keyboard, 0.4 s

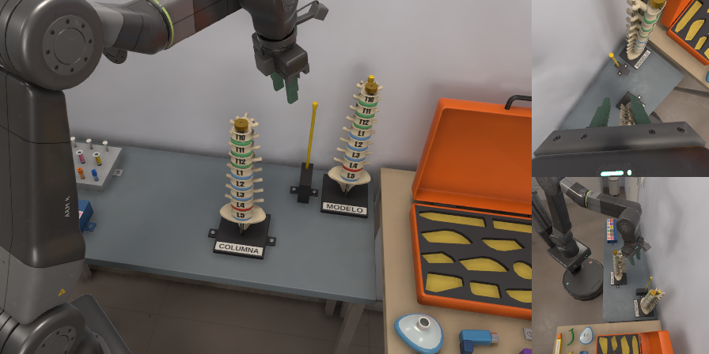R 56 536 748, 17 97 18, 57 5 -82, 36. Base. Camera 903, 2 72 69, 100 -3 0

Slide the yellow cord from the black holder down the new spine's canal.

> d48 f29 w53 i2 q20 l4
